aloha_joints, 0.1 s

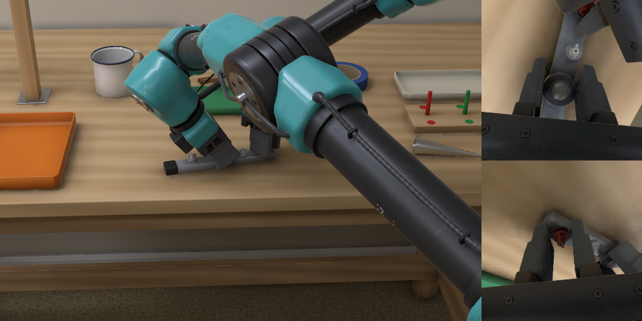R joints -19 63 75 -26 47 -163, 752 -14 33, 8 3 -100, -36 93 0, 22. L joints -7 71 46 19 71 -105, 784 53 27, -17 -59 -79, -96 27 0, 33. Camera -192 767 746, 68 -52 -52, -61 -79 0
[-0.124, 1.247, 0.809, 0.324, 1.238, -1.824, 0.35, -0.335, 1.105, 1.308, -0.462, 0.813, -2.852, 0.24]

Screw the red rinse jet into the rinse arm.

[-0.124, 1.248, 0.808, 0.325, 1.239, -1.825, 0.00, -0.336, 1.134, 1.230, -0.410, 0.932, -2.903, 0.24]
